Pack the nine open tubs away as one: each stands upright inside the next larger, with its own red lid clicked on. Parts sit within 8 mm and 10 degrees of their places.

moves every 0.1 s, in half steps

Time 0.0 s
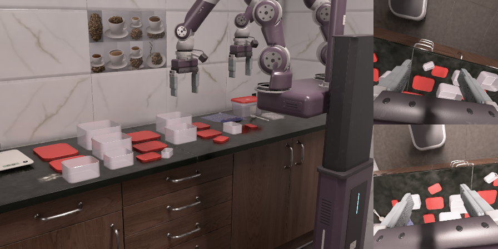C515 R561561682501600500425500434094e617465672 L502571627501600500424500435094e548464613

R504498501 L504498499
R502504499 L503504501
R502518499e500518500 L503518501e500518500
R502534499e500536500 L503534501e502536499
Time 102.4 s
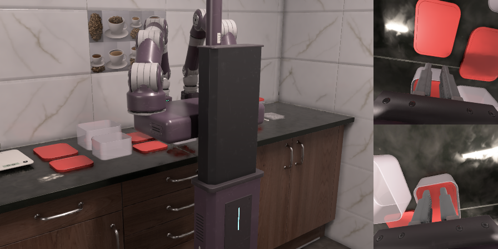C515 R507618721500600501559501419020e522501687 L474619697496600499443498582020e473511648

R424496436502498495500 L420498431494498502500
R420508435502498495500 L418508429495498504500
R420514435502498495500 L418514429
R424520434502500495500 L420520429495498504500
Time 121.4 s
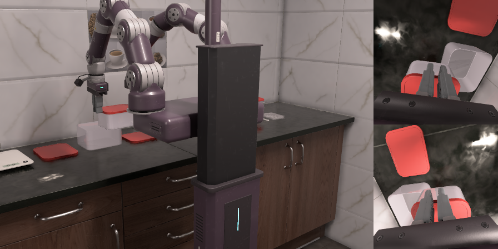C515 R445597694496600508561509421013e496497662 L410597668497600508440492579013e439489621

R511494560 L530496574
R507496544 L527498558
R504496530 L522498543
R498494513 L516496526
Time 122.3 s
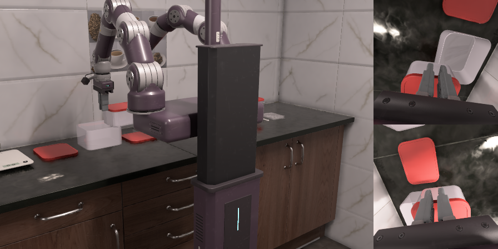C515 R448597705495600508561509421013e497498669 L413598678497600508440492579013e440493628

B500496500
hold
hold
B500499500
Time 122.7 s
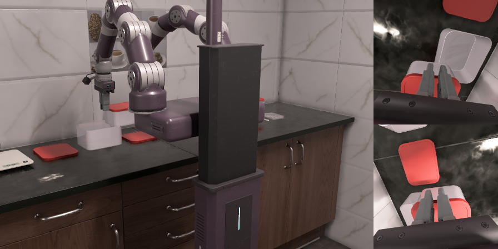C515 R449597706495600508561509421013e498498669 L414598679497600508440492579013e441493629

hold
B500498500
B500497500
B500496500
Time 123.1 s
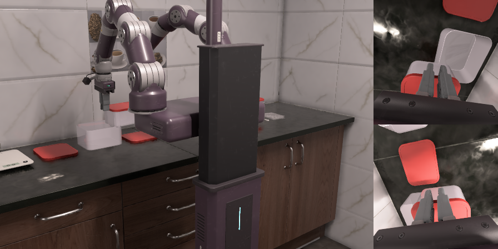C515 R449597706496600508561509421013e499498670 L414598679497600508440492579013e442493629

B500496500
B500496500
B500495500
B500494500
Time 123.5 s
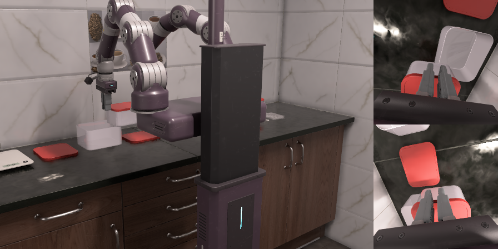C515 R451597707496600508561509421013e500498671 L416598680497600508440492579013e443493630

B500493500
B500493500
B500493501
B500492501
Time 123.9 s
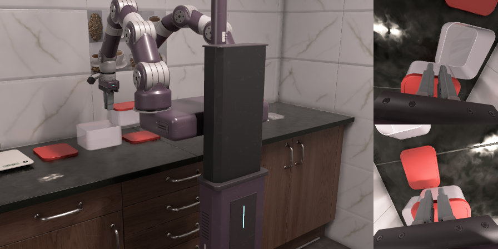C515 R453597709495600508561509421013e503498672 L418598682497600508440492579013e446493632

B500492500
B500491500
B500491500
B500490500
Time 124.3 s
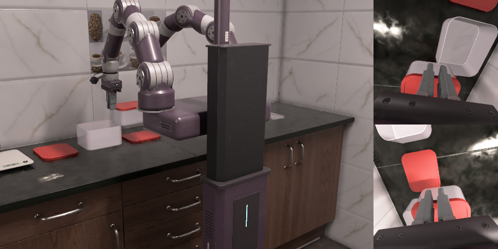C515 R456597711496600508561509421013e505498675 L421598684497600508440492579013e449493634

B500490500
B500490500
B500490500
B500489500
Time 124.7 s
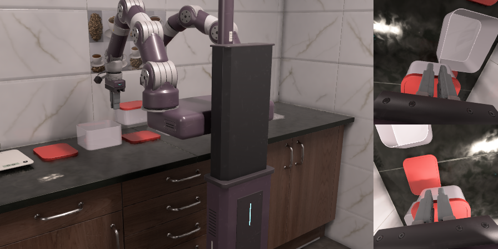C515 R459597713496600508561509421013e509498677 L424598686497600508440492579013e452493637

B500489500
B500489500
B500489501
B500488501
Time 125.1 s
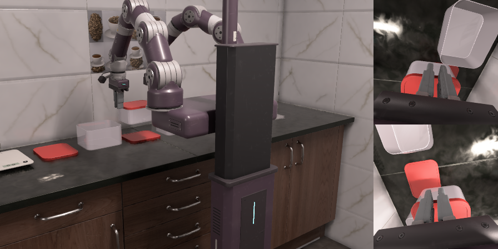C515 R463597716495600508561509421013e513498680 L428598689497600508440492579013e456493639

B500488500
B500489500
B500489500
B501489500
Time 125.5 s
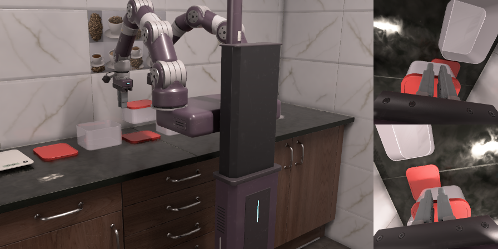C515 R466597719495600508561509422013e516498683 L431598692497600508440492579013e460493642

B501489500
B500489500
B500489500
B500489500
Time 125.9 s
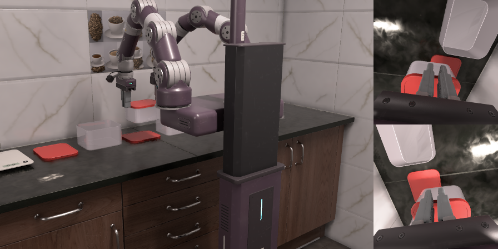C515 R470597722496600508561509422013e520498686 L435598695497600508440492579013e463493645

B500489501
B500490501
B500491500
B500491500
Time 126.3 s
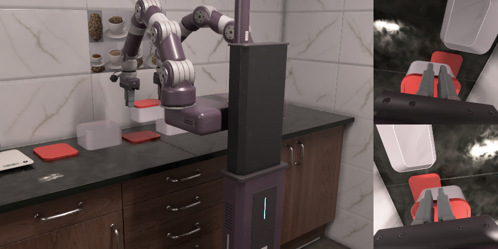C515 R474597724495600508561509422013e523498688 L439598697497600508440492579013e467493648

B500491500
B500491500
B500492500
B500492500
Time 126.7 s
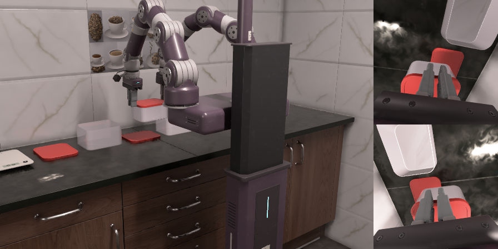C515 R477597726495600508561509422013e526498690 L442598699497600508439492579013e470493650

B500493500
B500493500
B500494500
B500494500
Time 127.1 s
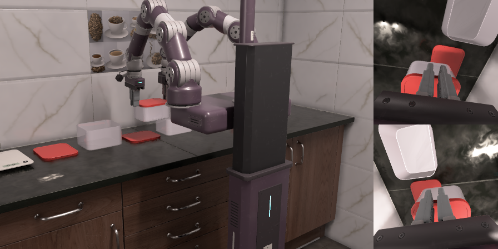C515 R479597728495600508561509422013e529498692 L444598701497600508439492579013e472493652

B500495500
B500496500
B500497500
B500497500
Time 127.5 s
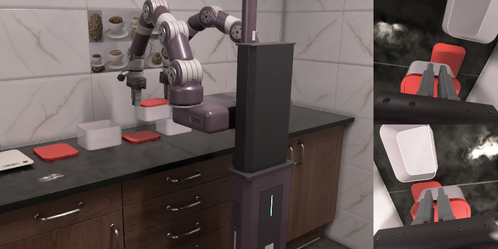C515 R481597729495600508561509422013e530498693 L445598702497600508440492579013e473493653

B500497500
hold
hold
B500498500
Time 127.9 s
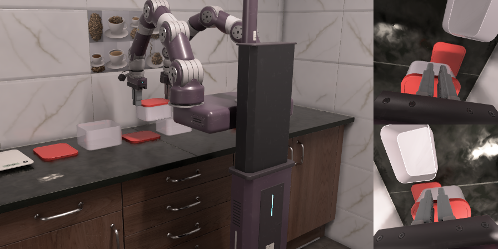C515 R481597730495600508561509422013e531498694 L446598703497600508440492579013e474493653

B500490501
B500476501
B500463501
B500459501
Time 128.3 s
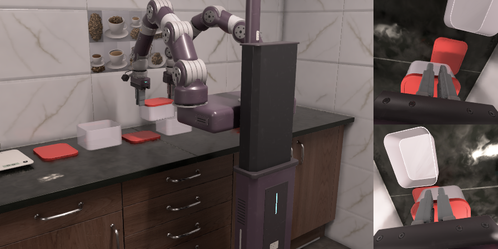C515 R487597734496600508562509422013e538498699 L452598707497600509439492579013e481493658

B500467500
B500483500
hold
hold
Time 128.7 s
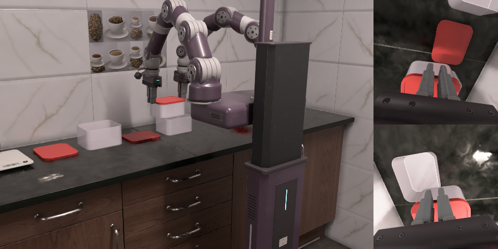C515 R496597741495600508562509422013e545498704 L461598714496600508439492579013e488493663

hold
hold
R502496499498500505500
hold
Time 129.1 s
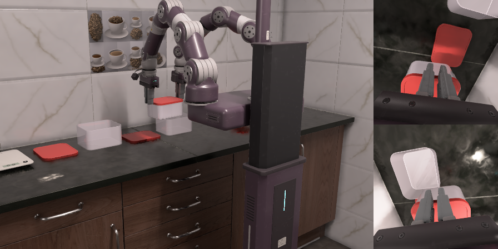C515 R494597740496600508562509422013e544498704 L459598712497600508439492579013e488493663

hold
hold
hold
hold
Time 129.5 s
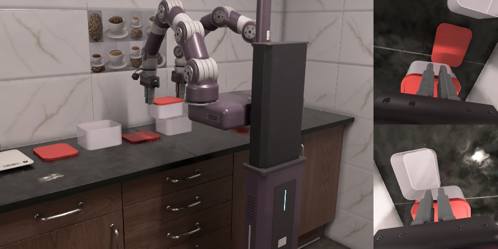C515 R495597740496600508562509422013e544498704 L460598713497600508439491579013e488493663

hold
R499494509 L516494522
R503494527 L520494539
R509494543498500505500 L525494559504502499500
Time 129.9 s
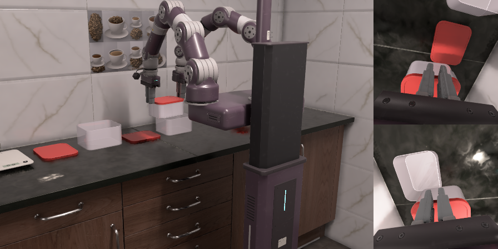C515 R496596743496600508562509422013e545499706 L461598716497600508439491579013e488494665

R514496557 L530492572
R518494570498502505500 L534492585504502499500
R521496577 L536492591504502499500
R519498572 L535496587
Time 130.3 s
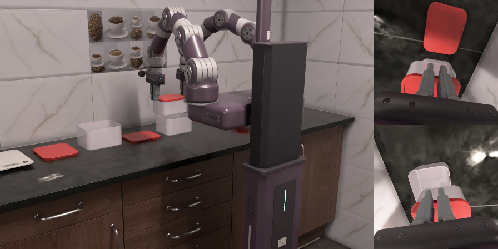C515 R500596756495600508561509421013e547502714 L465597729496600507440492580013e491501674

R514504559498500505500 L530502574
R508510540 L524508555506502498500
R504512522499500504500 L518512538
R498506507 L514506521
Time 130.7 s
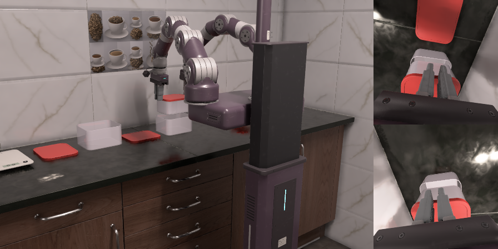C515 R504599769494600507560509421013e548506720 L469600743495600507441491580013e492509680

hold
R493496492 L510494505
hold
hold
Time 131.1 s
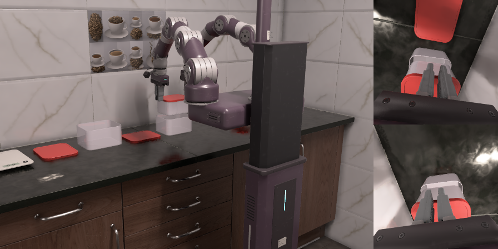C515 R504600770494600508560510421013e548507721 L469600743495600508441491580013e493510681

R490508491 L506506506
R490520491 L506518504503502497500
R490534491497500503500 L506532504
R493542492499500503500 L508542504
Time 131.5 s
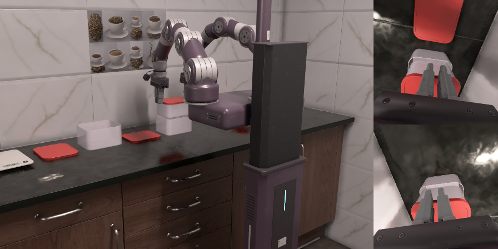C515 R504604770494600507560509420013e547510722 L469605743495600508441491580013e492512682

R493546492 L508546504504500499500
R495546491 L508546504
R495548493 L508546504
R495546493499500503500 L508544504
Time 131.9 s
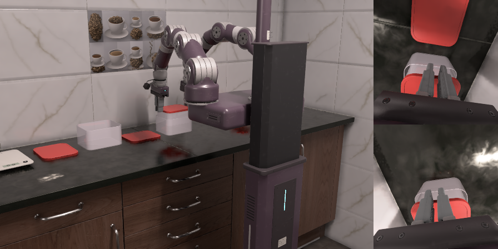C515 R504615770494600508560509420013e545516724 L469616743495600508441491580013e491519684

R494534494 L505534502
R494522494 L505520502
R495508493
L507498502
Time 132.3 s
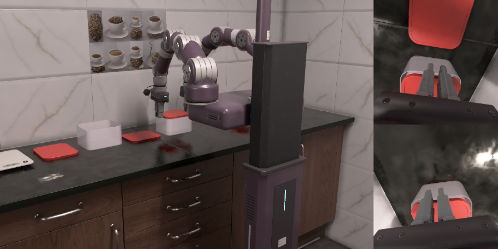C515 R504621770494600507560509420013e544520725 L469622743495600508441491580013e491522685

hold
hold
hold
R494498494 L504496505
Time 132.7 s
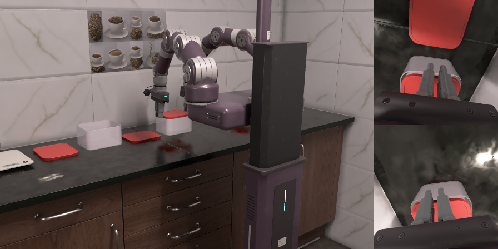C515 R504621770494600508560509420013e544520725 L469622743495600508441491580013e491522685

R495500493 L504496505502502499500
R501498496 L501496502500502500500
R504496501500500500500 L499494498499500503500
R508494504 L496494495
